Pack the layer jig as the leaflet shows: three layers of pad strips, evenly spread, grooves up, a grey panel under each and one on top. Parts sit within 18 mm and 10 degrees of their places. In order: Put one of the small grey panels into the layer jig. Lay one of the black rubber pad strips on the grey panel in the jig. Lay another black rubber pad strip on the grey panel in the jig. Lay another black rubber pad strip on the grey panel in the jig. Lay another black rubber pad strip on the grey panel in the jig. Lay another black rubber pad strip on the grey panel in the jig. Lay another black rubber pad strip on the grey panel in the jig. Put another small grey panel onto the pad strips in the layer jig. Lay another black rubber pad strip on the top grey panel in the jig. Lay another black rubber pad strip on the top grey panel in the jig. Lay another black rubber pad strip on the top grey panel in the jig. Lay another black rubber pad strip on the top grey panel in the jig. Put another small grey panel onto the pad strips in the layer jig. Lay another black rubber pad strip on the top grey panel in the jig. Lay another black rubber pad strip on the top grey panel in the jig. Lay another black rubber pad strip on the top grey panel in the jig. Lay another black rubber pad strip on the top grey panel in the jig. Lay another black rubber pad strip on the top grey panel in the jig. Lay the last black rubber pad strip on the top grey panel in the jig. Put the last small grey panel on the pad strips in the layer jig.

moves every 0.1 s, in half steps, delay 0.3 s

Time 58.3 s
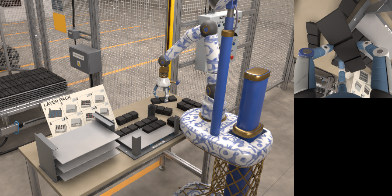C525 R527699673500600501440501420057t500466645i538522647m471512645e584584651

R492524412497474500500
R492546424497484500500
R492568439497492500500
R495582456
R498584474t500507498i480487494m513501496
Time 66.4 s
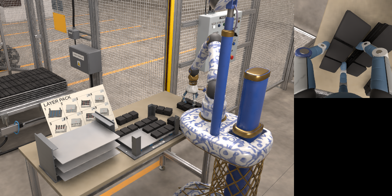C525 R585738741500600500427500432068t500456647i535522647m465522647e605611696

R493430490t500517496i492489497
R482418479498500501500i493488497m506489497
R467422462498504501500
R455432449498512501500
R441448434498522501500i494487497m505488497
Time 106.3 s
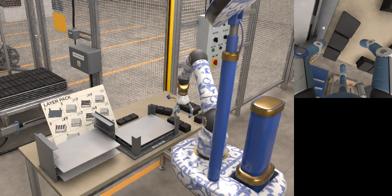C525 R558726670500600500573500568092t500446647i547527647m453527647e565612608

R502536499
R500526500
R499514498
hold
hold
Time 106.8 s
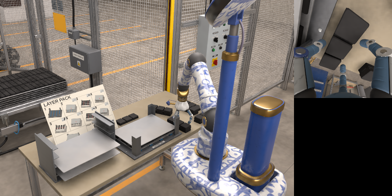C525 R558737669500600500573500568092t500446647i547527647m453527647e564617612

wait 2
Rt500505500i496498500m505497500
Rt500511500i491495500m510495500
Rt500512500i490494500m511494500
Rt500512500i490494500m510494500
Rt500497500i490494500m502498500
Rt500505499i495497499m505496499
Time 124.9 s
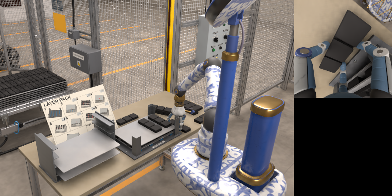C525 R553743665500600500427500432070t500456647i537522647m464522647e587625617

R500476500t500518497i487489497m514488496
R500452500499500498500t500518496i490488497m510489497
R501424502t500516497i492488497m507490498
R501402502i494488497m505489497
R499390498
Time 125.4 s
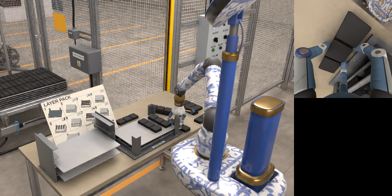C525 R552742665500600500427500432060t500457646i530521645m471519645e587623617

R494388495i495487497m504488497
R478406487
R461428477
R438456463t500517496i496488497m503488498
R420480452
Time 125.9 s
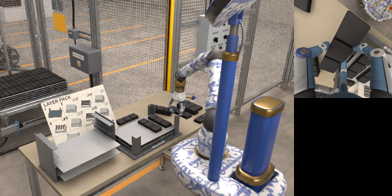C525 R552716665500600500427500432058t500457647i529519645m473518645e588609607

R407498444i497487497m502488498e461492494
R402510441
R399514440
R397514437i498488498m501488498
R399516437
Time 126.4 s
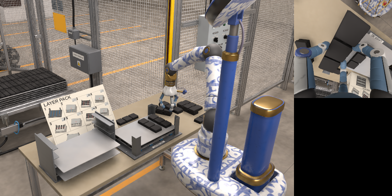C525 R534705654501600500427501432058t500456647i529518645m472517645e580603601

R401516439
R405518441
R413522445
R431532457500500503500
R450538470
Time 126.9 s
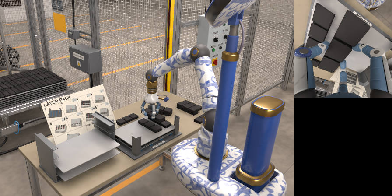C525 R506710637501600500427501432058t500456647i529517645m472517645e564604601

R473536483
R491528494
R500516500
hold
hold
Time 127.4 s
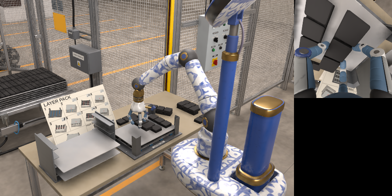C525 R489719626500600500427500432058t500456647i529517645m472517645e551610602

R502498499
R502500499
R498512501
R497524502500498500500
R497530502
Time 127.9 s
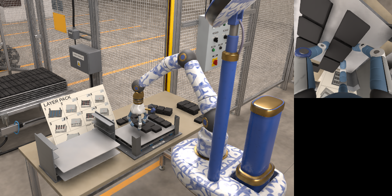C525 R489721626500600500427500432058t500456647i529517645m472517645e550611602

R498528501
R500524500
R502518499e499512508
R502510499
hold
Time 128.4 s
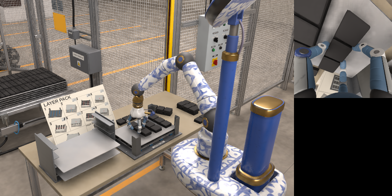C525 R488728627500600500428500431058t500456647i529517645m472517645e548614604

hold
R500500500t500509498i498495499m501496499
R500498500t500501500i500500501m501500500
R500496500t500499500i501500500m499500500
Rt500499500i502500500m498500500
R500494500t500499500i503500500m497500500
R500490500t500499500i503501500m496500500
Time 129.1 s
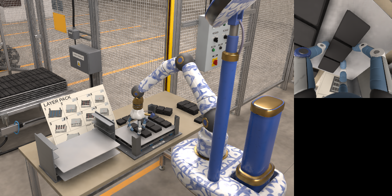C525 R488729627500600500428500431059t500454647i529518646m472518645e548616605

R503476500t500496500i511504501m489505501
R505460504i512505501m487506501
R517440510500504500500i508503501m491504501
R534430520500506500500t500501500m497501500
R559436533500508500500t500504500i500500499
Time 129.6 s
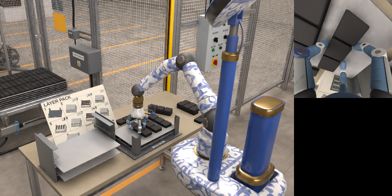C525 R489726627500600500427500431069t500450647i533521646m467520646e549614604

R579448546499510498500t500505500i499500500
R593466556499510498500
R602482561499510498500
R608492562499512498500
R608496562500512500500
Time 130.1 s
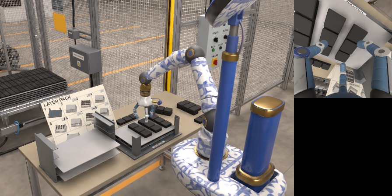C525 R501710634500600500423500436079t500451647i541524646m459523646e561604600

R607498561502512499500e558502507
R608500562500512497500
R609500564500514500500
R608500562500514500500
R607500561502512499500
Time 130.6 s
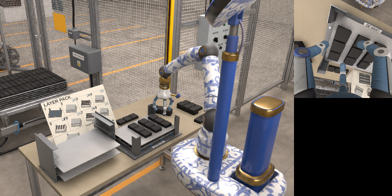C525 R530707651500600500417500444078t500453647i540524647m459523646e578602600

R606500563502512499500
R606500563502514499500
R608500562500512497500
R608502562500512497500
R607508561502512499500
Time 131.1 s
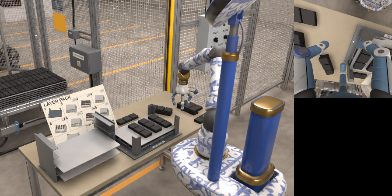C525 R560707668499600500411499455078t500453647i540524647m459523646e591606603

R603520559502512499500
R596532556502512499500
R583550548502510499500
R564564537502508499500
R541572525502508499500
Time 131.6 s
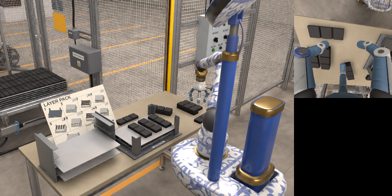C525 R589709685500600499406500466078t500453647i540524647m459523646e601618610

R521570515502506499500
R508556507
R501538502
R500518500
hold
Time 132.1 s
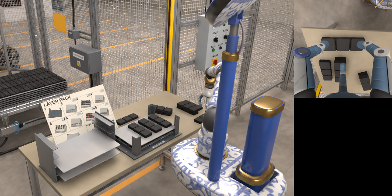C525 R604726694500600499404500473078t500453647i540524647m459523646e605636618

hold
R497498500
R497502500t500497500i503501500m498502500
R494518502t500493500i506503500m494504500
R491534502501502502500e505520504
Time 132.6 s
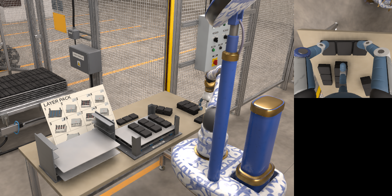C525 R605731694500600500404500473078t500453647i540524647m459523646e605638619

R491542502
R497544500
R500536500
R500526500
R500514500
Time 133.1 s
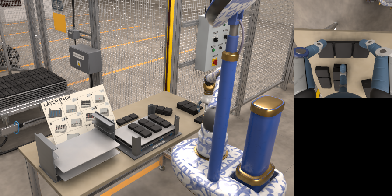C525 R603736694500600500403500474090t500447647i545526647m454527647e605642620

hold
hold
hold
hold
Rt500502500i498499500m503498500
